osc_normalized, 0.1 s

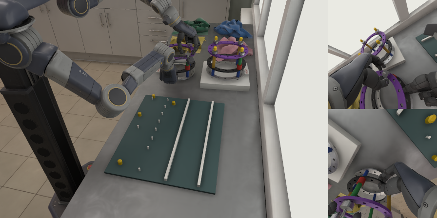R 495 211 52, 12 94 -31, -4 -31 -95, 0, tips 14 39 123, 23 53 125, 6 52 126, -10 43 56, -22 42 51. L 553 235 148, 0 0 -100, -100 -2 0, 35, tips 15 -22 125, 23 -72 126, 6 -72 126, -10 -40 66, -22 -39 59. Base. Camera 548 -823 641, -9 78 -62, 100 8 -4

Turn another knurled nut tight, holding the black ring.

[0.000, 0.000, 0.000, 0.000, 0.000, 0.000, 1.00, 0.000, 0.000, 0.000, 0.000, 0.000, 0.000, 0.000, 0.000, 0.000, 0.000, 0.000, 0.000, 0.000, 0.000, 0.000, 0.003, 0.003, 0.000, -0.006, -0.002, 0.306, 0.27, 0.000, 0.000, 0.000, 0.000, 0.000, 0.000, 0.000, 0.000, 0.000, 0.000, 0.000, 0.000, 0.000, 0.000, 0.000, 0.000, 0.000, 0.000]
